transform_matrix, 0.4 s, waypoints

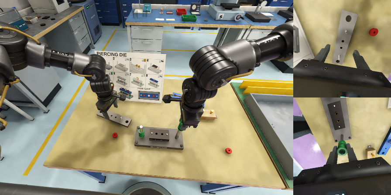R 395 -125 169, 0 0 -100, 100 0 0, 27. L 500 228 69, 0 0 -100, -95 32 0, 74. Base. Camera 128 6 629, 66 5 -75, 8 -100 0
right matrix: -0.002 1.000 0.002 0.395 1.000 0.002 0.000 -0.125 0.000 0.002 -1.000 0.169; gripper: 0.027
left matrix: -0.316 -0.949 0.002 0.500 -0.949 0.316 0.003 0.228 -0.004 -0.001 -1.000 0.069; gripper: 0.074
base: 0.000 0.000 0.000

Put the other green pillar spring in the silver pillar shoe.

right matrix: -0.002 1.000 0.002 0.395 1.000 0.002 -0.001 -0.124 -0.001 0.002 -1.000 0.115; gripper: 0.000
